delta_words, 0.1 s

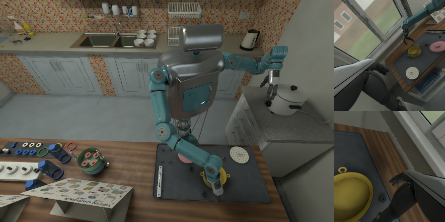R 238 885 242, -12 95 28, 37 31 -88, 96, tips 15 -12 123, 21 106 124, 4 106 125. L 584 589 684, 0 100 0, 9 0 100, 96, tips 15 12 123, 21 -106 124, 4 -106 125. Base. Camera 991, 0 74 67, 100 0 0

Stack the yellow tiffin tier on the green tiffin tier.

R right 0 tipaway 0t500500500i500500500m500500500 L right 0 B501501552
